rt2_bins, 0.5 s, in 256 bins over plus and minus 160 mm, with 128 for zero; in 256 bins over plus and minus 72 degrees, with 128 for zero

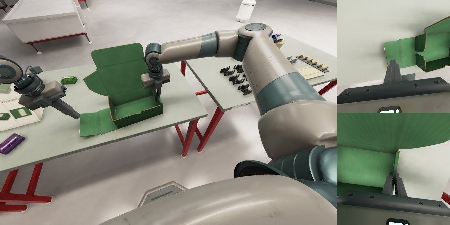R 612 -115 55, 10 1 -99, 9 -100 0, 9. L 578 275 98, 2 -22 -98, 9 -97 22, 0. Base. Camera 127 -23 551, 58 -20 -79, -32 -95 0

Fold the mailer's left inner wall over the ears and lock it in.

0 128 128 128 128 128 128 238 127 151 98 130 129 128 255 128 128 128
